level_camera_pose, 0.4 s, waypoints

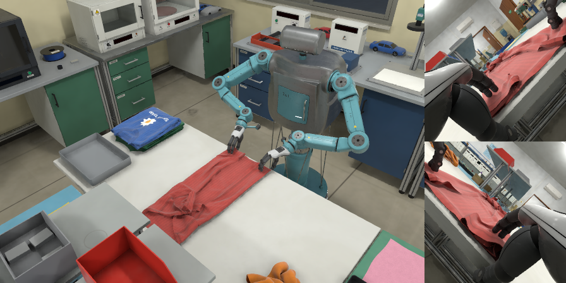R 69 1194 1500, -24 87 -43, -42 -50 -76, 70, tips 15 4 124, 21 90 125, 4 89 125. L 225 1196 1347, -43 87 -25, 74 50 45, 70, tips 15 -5 124, 21 -89 125, 4 -89 125. Base. Camera 1204, -3 60 80, 100 4 0
R517799625476587457458450424070t500500500i500500500m500500500 L556799587457587475574550545070t500500500i500500500m500500500 B500500500

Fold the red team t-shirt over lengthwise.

R517800625476587457458450424070 L557800587457587475574550545070
